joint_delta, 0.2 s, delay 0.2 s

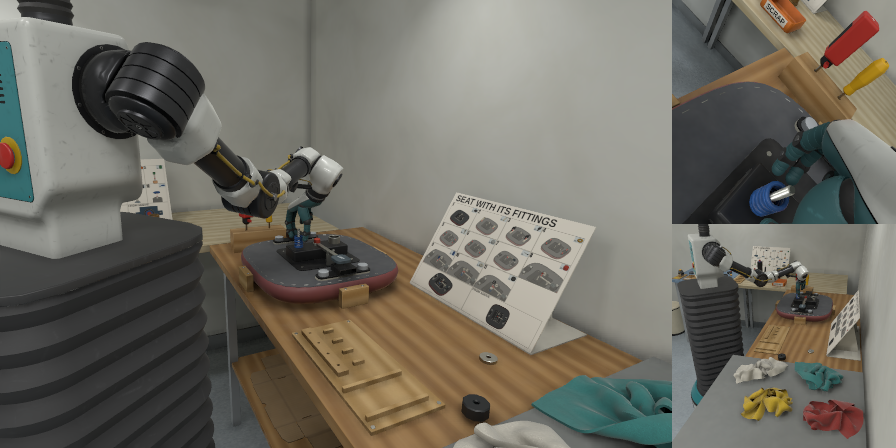R joints 52 -10 51 26 -83 -59, 627 -37 115, 0 0 -100, 39 92 0, 38, tips 14 20 124, 24 74 125, 6 73 125, -10 40 63, -21 38 57. Torso joints 399. Base. Camera -411 -654 473, 87 42 -26, 44 -90 2

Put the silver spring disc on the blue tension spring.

R508496550496450527501t500500500i500500500m500500500r500500503l500501502 B500500500
